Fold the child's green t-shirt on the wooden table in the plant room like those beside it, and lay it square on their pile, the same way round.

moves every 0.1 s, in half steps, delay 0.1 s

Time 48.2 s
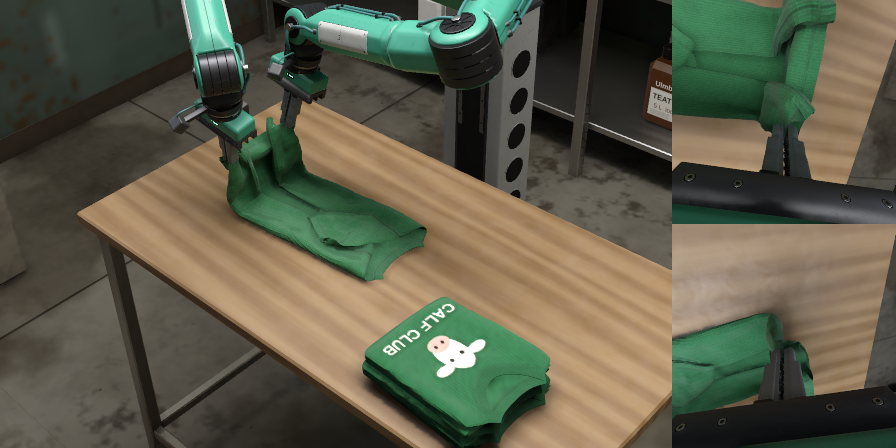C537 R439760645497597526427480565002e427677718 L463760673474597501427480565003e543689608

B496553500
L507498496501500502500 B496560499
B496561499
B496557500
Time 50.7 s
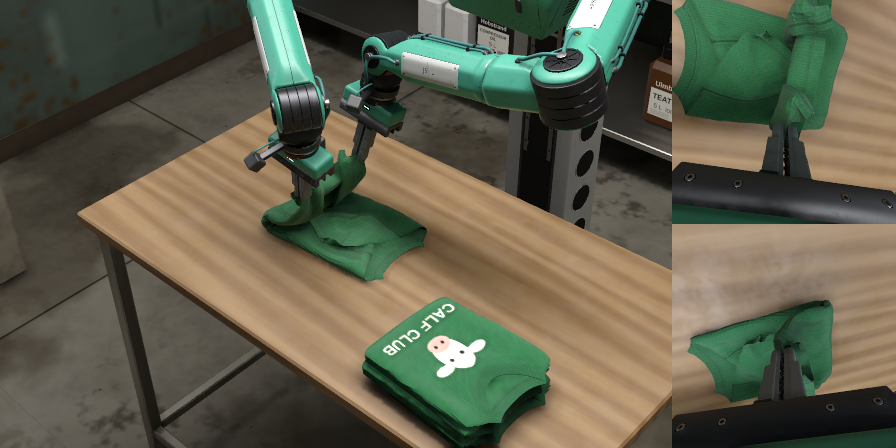C537 R473760615496596526427479565002e460678688 L496760643473596501427479565003e576690578

R502496504e500520500 Le501516497
Re500520500 Le501516497
Re500524500 Le501520497
Re500522500 Le501520497
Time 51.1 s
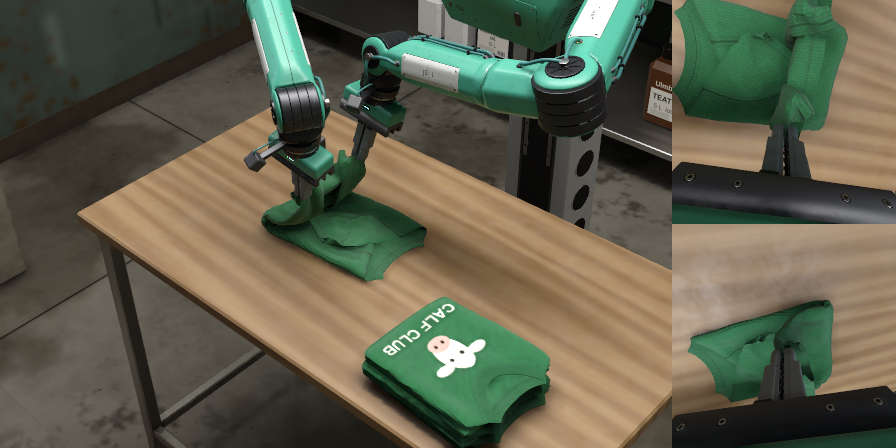C537 R473760615496596526427479565002e459682689 L496760643473596501427479565003e576693577

R501498502e502520499 L501498502e501516497
Re502520499 Le499516498
Re502518499 L501500502e499516498
Re502516499 Le500514500
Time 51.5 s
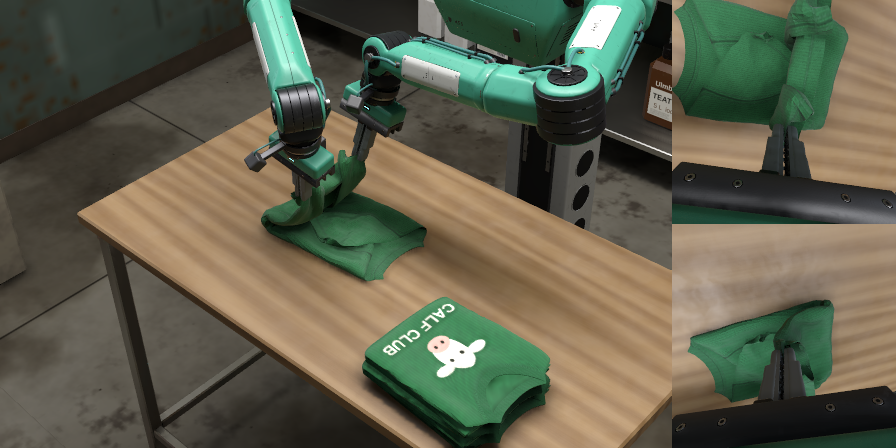C537 R473760614496596526427479565002e459684690 L496760643473596501427479565003e576696577

R499500503
hold
hold
hold
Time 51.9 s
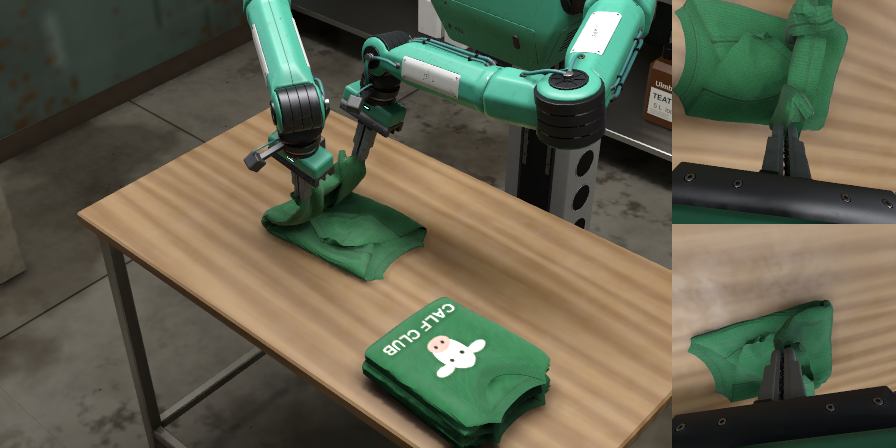C537 R472760614496596527427479565002e459686690 L496760643473596501427479565003e576697577

R506496499499500503500 L506496499499500503500
R513492494501498506500 L513492494499500507500
R522488487501498511500 L522490487501498511500
R533486481500498513500 L530488480500498513500
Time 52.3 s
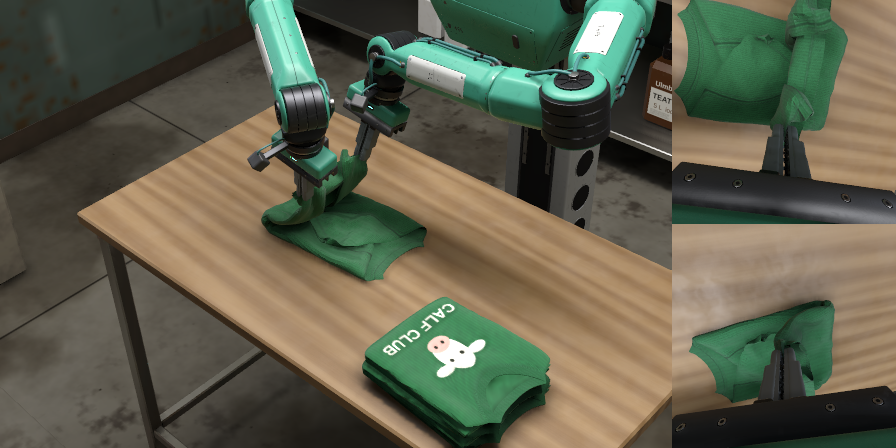C537 R474759613494596527427477565002e460685689 L498759642470595501428477565003e578697576

R539490476501498515500 L537492475500498513500
R542496472502498517500 L542498472501498515500
R543508470500496518500 L543508470502496517500
R545516469498496519500 L545516469501494520500
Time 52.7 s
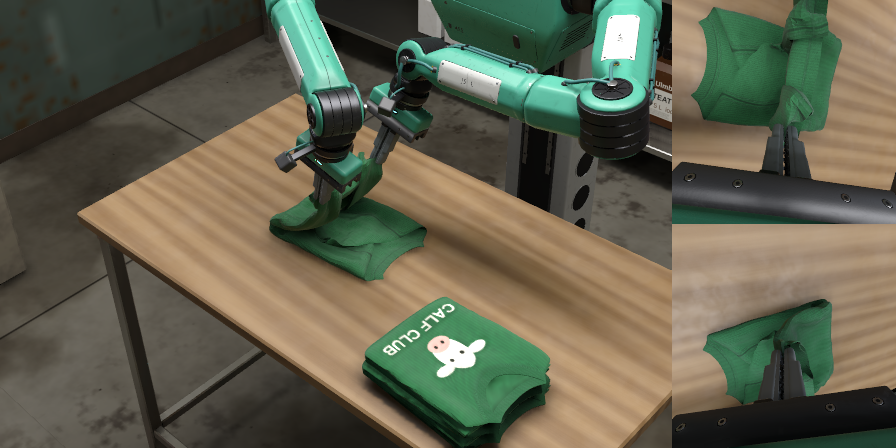C537 R482758608483595527429469564002e468683682 L506758636460592500430469564003e591698572

R543528470500496518500 L543528470503496519500
R542536472503496519500 L542536472502496517500e589534491
R537542475504496518500 L537544475504496516500e581532498
R531548478502494517500 L531548478504496516500
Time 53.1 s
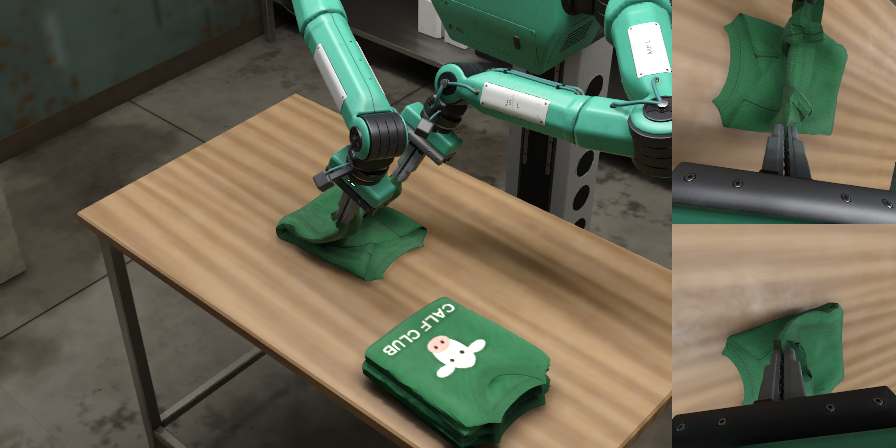C537 R492766600468591528433458561002e483689671 L516766628447585500432458561003e614707569

R527552482501494515500 L527550482501496515500
R524552486500496513500 L524552486500496513500
R518548491499496512500 L518548491500496513500
R512542496498496510500e528548488 L513544494501496511500
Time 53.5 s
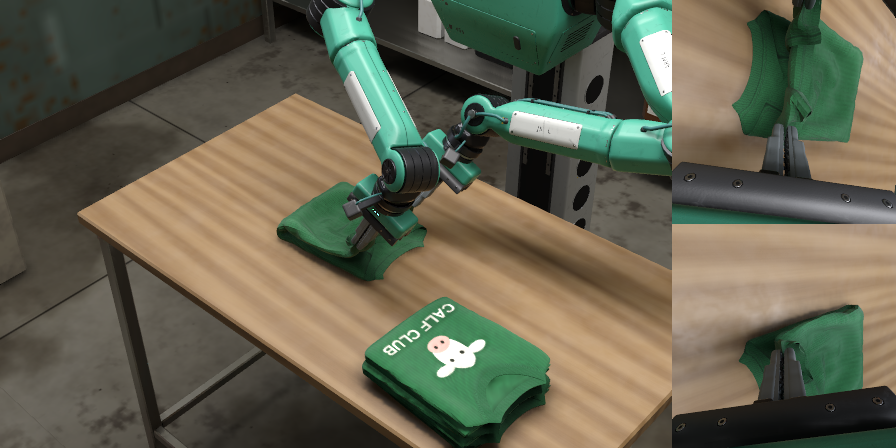C537 R497777597458587527435451558002e494697666 L521777625439579500436451558003e626715570

R508534498499496507500e520548495 L507534496499496507500
R503524501500498504500e515542495 L504524498500498504500
R501512502 L501512502
hold
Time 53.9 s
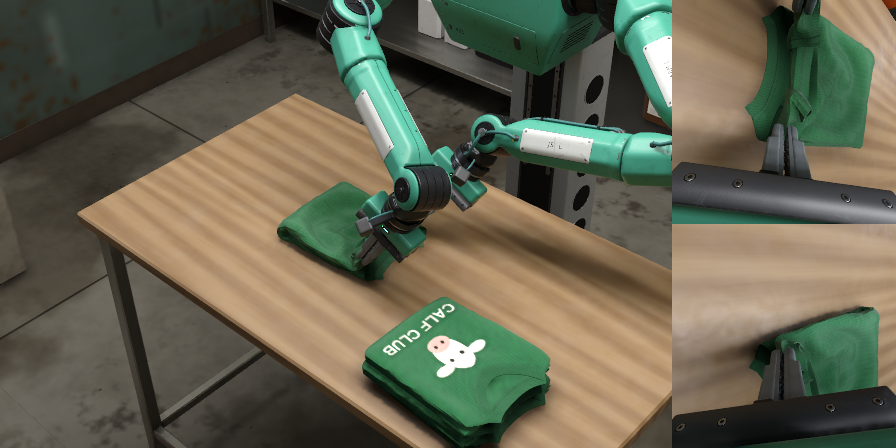C537 R498783596455585526436449557002e496704665 L522783624436577499437448557003e630719572

hold
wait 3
L497498504
hold
hold
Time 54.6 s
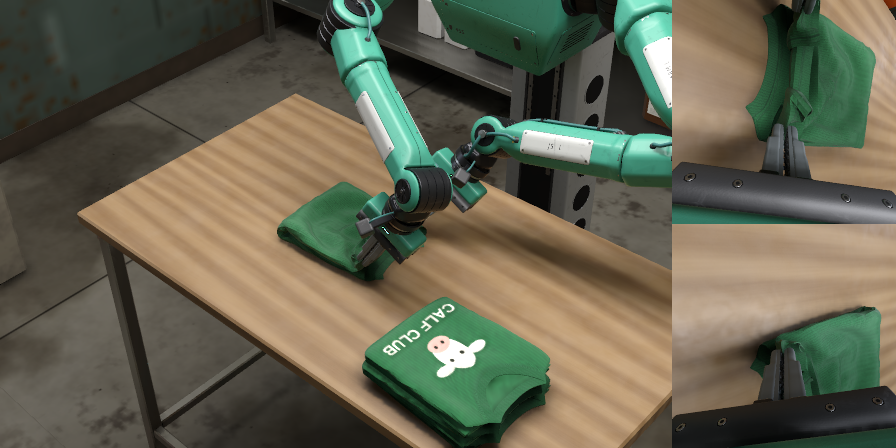C537 R498783596455585526436449557002e496704665 L521783624436577499437448557003e630719572

hold
R499496503499500498518 L499496503499500498517
R501494502498500496500 L501494502496500497500
R504494500496502493500 L504494500494500492500
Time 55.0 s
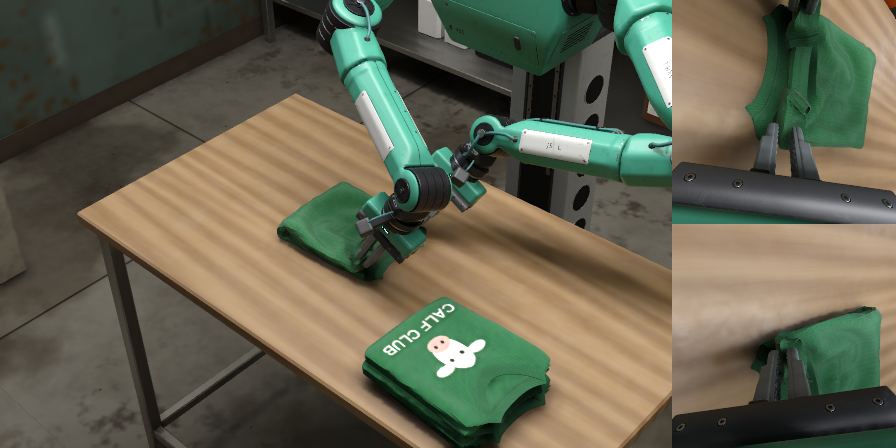C537 R498782596455586526436449557018e495704665 L521782624437578498436449558020e629719571

R510492497494502487500 L510494497494502487500e485474492
R515490490491502482500 L514490493492504484500
R518484487489504478500 L518484487491504478500
R518478487489504474500 L519478484491504473500
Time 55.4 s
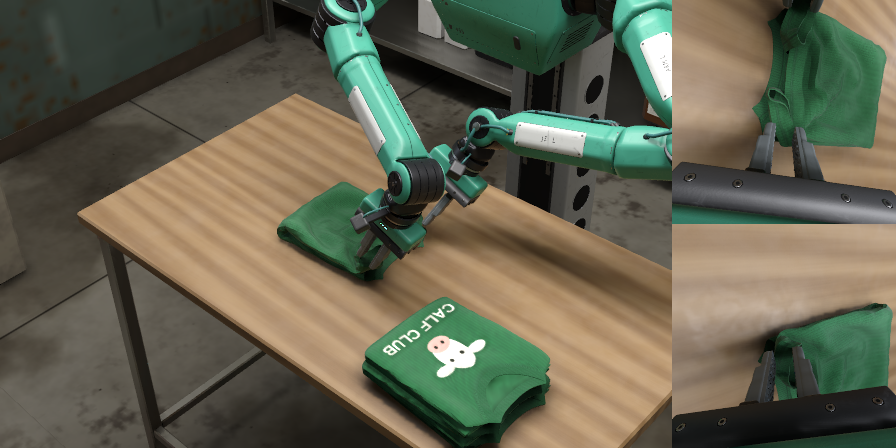C537 R501781593467592522431461561020e492702667 L524781622446584495432460562020e625713570

R516468488490504471500 L515468486490504471500
R510460493490504471500 L509460491489504470500
R502454499488504472500 L503454496488502470500
R492454506488502472500 L492454506489502474500
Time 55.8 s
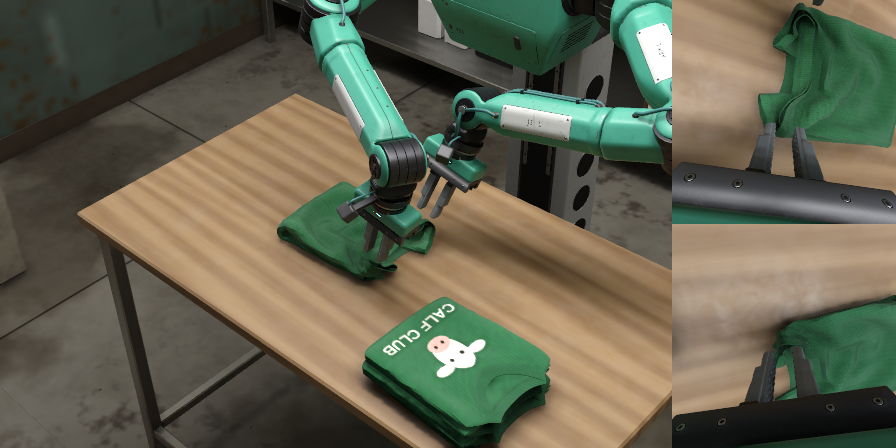C537 R503773591486598515427480565020e484699670 L526773619465593489427480566020e617704568

R487458511490500476500 L486458512490502476500
R489474510495500485500 L489474510495500485500
R498488505 L496490506497500495500
L503498501
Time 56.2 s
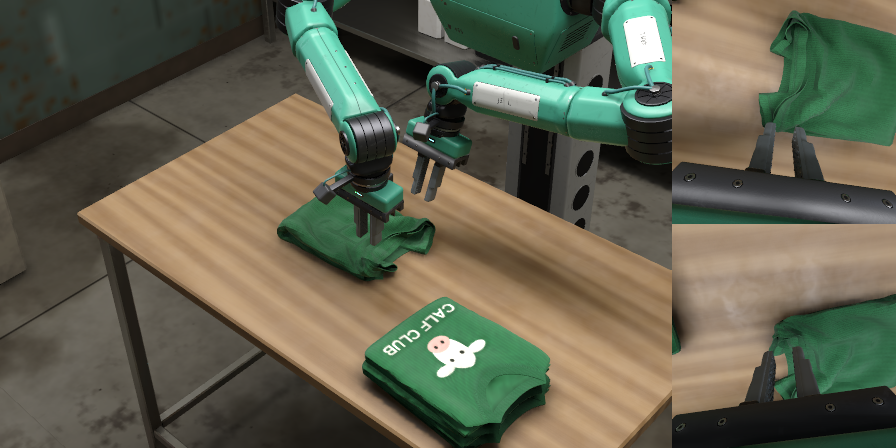C537 R500768592498599511426492566020e476698675 L524768621475596486426491567020e607699569

hold
hold
hold
R496498506 L498498505
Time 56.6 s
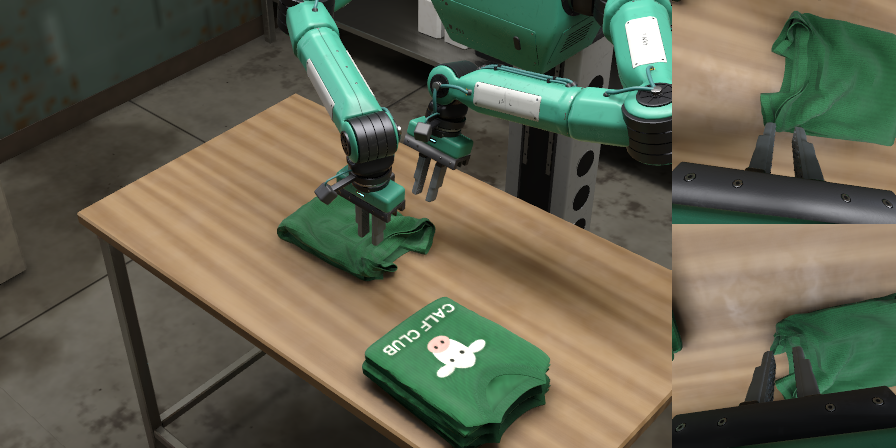C537 R501768592498599511426491566020e476698675 L524768620475596485426491567020e607699569

R496498506
hold
hold
hold
R496500515501500493486 L490502507494498501487e473494504
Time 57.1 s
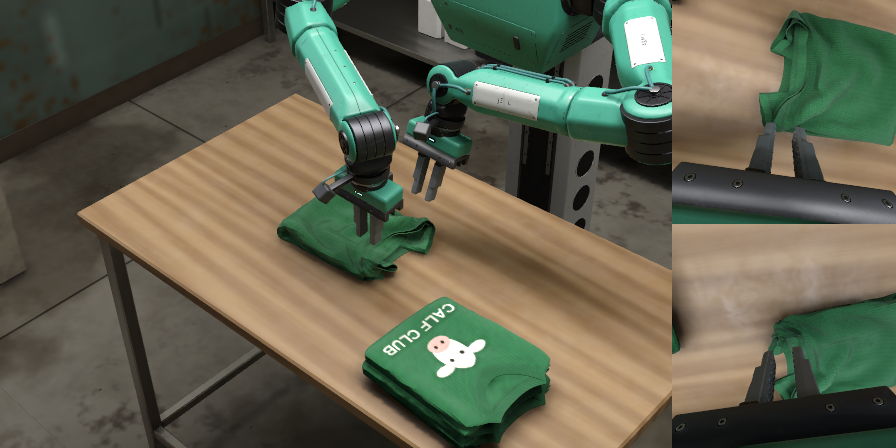C537 R500768593498599511426491566020e476698675 L524768621475596485426491567020e607699569

R492506529502502486500 L478506513486498503500e448498508
R483516546505502482500 L462512519481500503500
R482528558505500484500 L455520522483500502500
R484538562505500484500 L453528523484500504500
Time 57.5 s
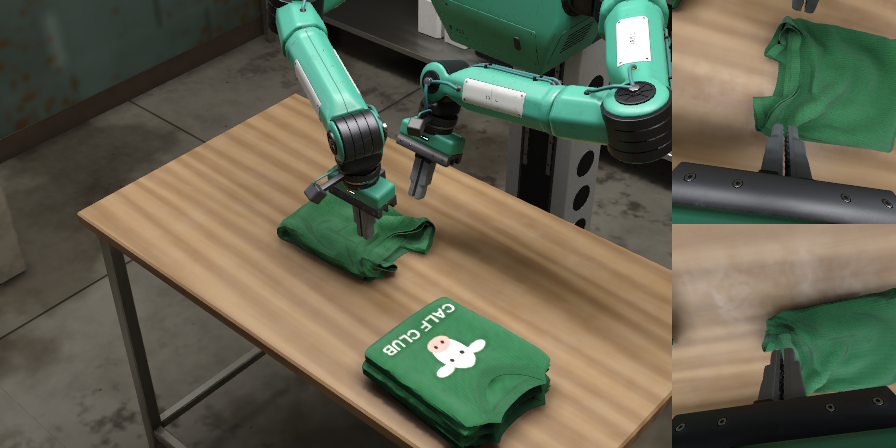C537 R498770599507599513426497567002e467701682 L519770623474594476426496567004e594700571

R487542560506500486500 L454534520485500505500
R494546555510500488500 L463538516487500509500
R499546543509500491500 L472538512489500510500e463526516
R501542529506500495500 L485536505
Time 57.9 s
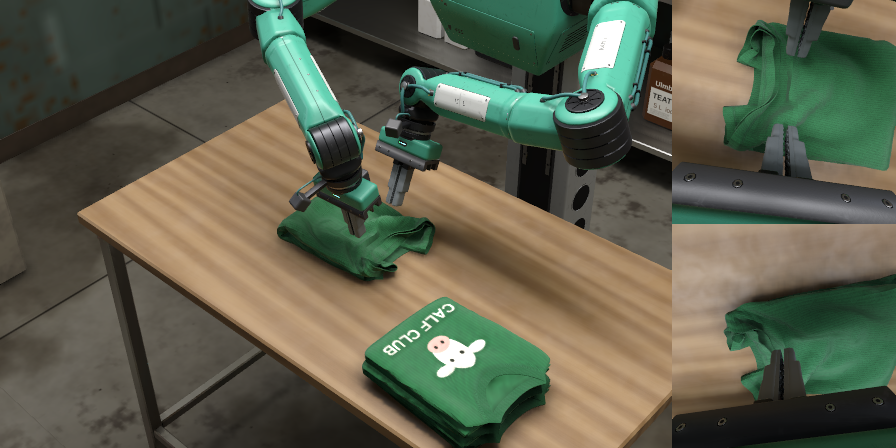C537 R496778609516597518425500567002e462706687 L510776626471590468426500567004e584705574

R504534516 L494532501
R509524505 L504524496
R513512494500500500500 L513516491
R520504486 L520506486
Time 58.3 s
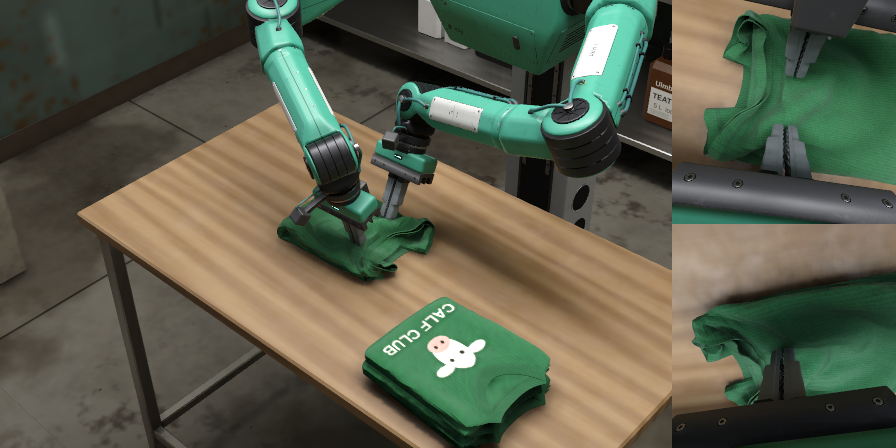C537 R497786613518596520425500567002e462711688 L509784626469589466426500567004e583709575

R524500481 L526502480
R529498477 L529500477e536490487
R530498474 L531502473
R531500473 L531500473
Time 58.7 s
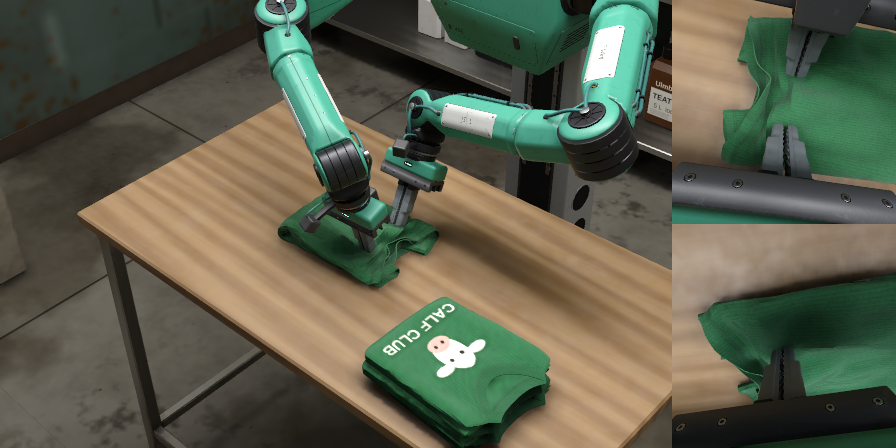C537 R501787609518596521425500567002e466712685 L513785622469589466426500567004e588709573

R532500475 L531500473498500501497
R532498475 L532500475
R532498475 L530502476499500498503
R529498477 L529500477e537490493
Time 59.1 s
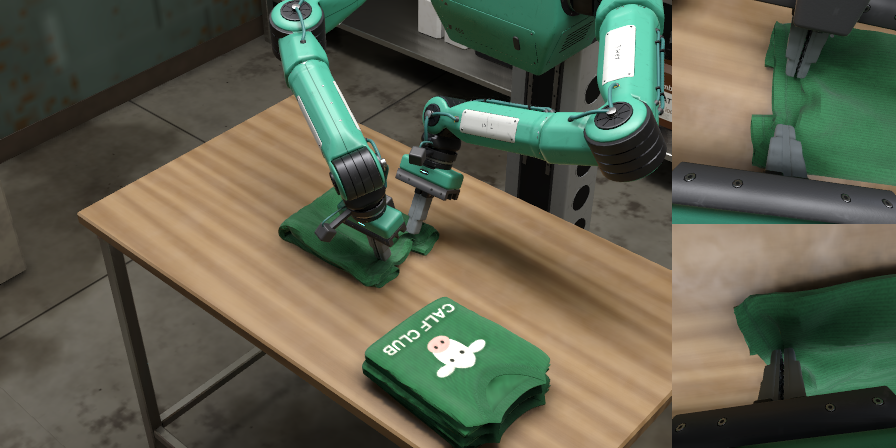C537 R508787603518596521425500567002e473713679 L520785616468588465426500567000e598708571

R525494479 L525496479e535488494
R522484480495500498500 L524486481498500496500e530484494
R518472482491500495500 L522476487498500492500e516476496
R506458486486500494500 L515460495496498484500
